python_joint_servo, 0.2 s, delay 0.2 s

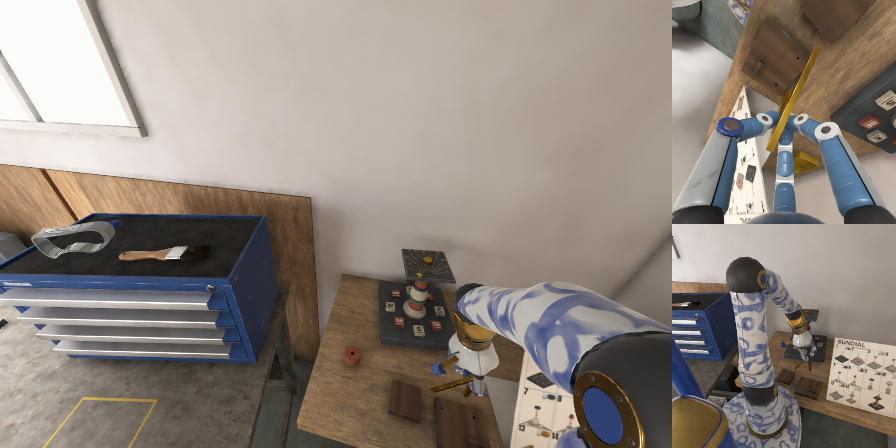R joints -15 2 -17 132 -19 45 6, 369 -70 176, 2 -24 -97, 100 9 0, 1, tips 0 -14 146, 3 4 145, -4 4 144. Torso joints 575. Base. Camera 27 171 771, 82 19 -53, 23 -97 0
arm.servo_j([-0.254, 0.037, -0.292, 2.311, -0.326, 0.794, 0.103])
arm.gripper.move(0.001)
arm.move_thumb(0.000, -0.014, 0.146)
arm.move_index(0.003, 0.004, 0.145)
arm.move_middle(-0.004, 0.004, 0.144)
torso.move(0.575)
base.move(0.000, 0.000, 0.000)

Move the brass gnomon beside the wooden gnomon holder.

arm.servo_j([-0.236, 0.102, -0.311, 2.407, -0.336, 0.662, 0.233])
arm.gripper.move(0.002)
arm.move_thumb(0.000, 0.001, 0.138)
arm.move_index(-0.012, -0.008, 0.132)
arm.move_middle(0.009, -0.006, 0.134)
